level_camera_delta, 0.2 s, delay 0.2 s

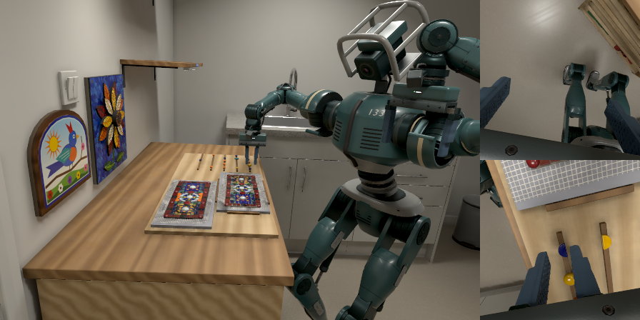R 68 394 1278, 1 100 -1, -100 1 -3, 24. L 373 142 647, 0 100 0, -55 0 84, 110. Base. Camera 449, 2 29 96, 100 -5 0

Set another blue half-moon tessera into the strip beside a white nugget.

R499501502500500500500 L500500500
